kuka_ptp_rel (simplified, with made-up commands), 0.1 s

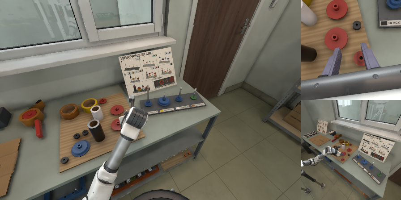R joints -87 38 75 137 162 108 136, 660 206 126, 53 37 -76, 58 -81 1, 42. Torso joints 582. Base. Camera 252 17 659, 72 15 -67, 20 -98 0

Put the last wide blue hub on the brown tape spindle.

PTP_REL {A1 -4.86, A2 -0.84, A3 0.51, A4 1.26, A5 -1.51, A6 -0.60, A7 2.33}
